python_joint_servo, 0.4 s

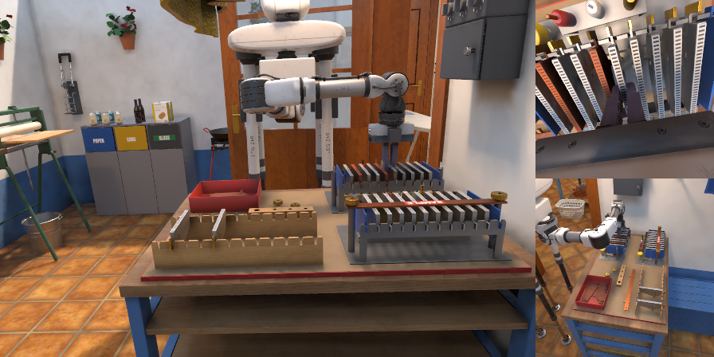R joints 20 101 -85 113 101 -91 -87, 596 276 120, 1 0 -100, -2 100 0, 8. Torso joints 682. Base. Camera 1578 -3 391, -96 -6 -29, -5 100 -5
arm.servo_j([0.341, 1.756, -1.477, 1.971, 1.769, -1.586, -1.517])
arm.gripper.move(0.008)
torso.move(0.682)
base.move(0.000, 0.000, 0.000)

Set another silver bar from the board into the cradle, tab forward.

arm.servo_j([0.341, 1.741, -1.489, 1.975, 1.754, -1.579, -1.516])
arm.gripper.move(0.018)
